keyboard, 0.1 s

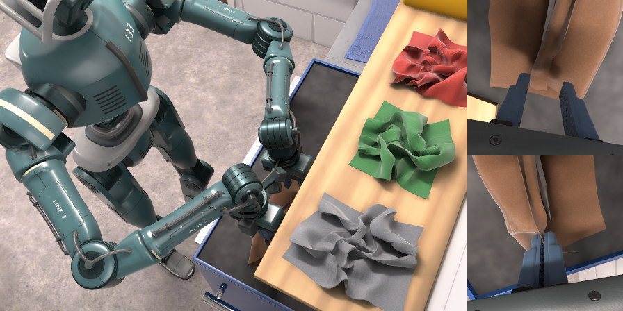R -39 949 350, 16 98 -10, 85 -19 -48, 2. L 36 976 476, 18 98 -10, -85 21 49, 34. Base. Camera 1417, -10 86 50, 99 12 0

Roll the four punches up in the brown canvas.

R> a3 r1 w2 j1 x2
